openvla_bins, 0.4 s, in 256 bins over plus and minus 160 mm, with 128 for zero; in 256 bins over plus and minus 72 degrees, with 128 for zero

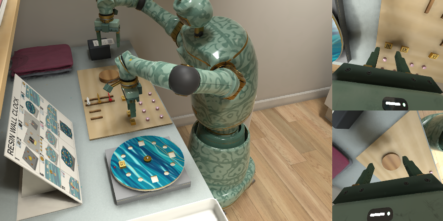R -280 -329 1524, -2 80 60, 100 7 -7, 80. L -137 -1 1232, 1 80 59, -31 -56 77, 44. Base. Camera 820, 1 -80 -60

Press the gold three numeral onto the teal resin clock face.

128 128 128 128 128 128 185 129 142 140 128 128 128 101 128 128 128
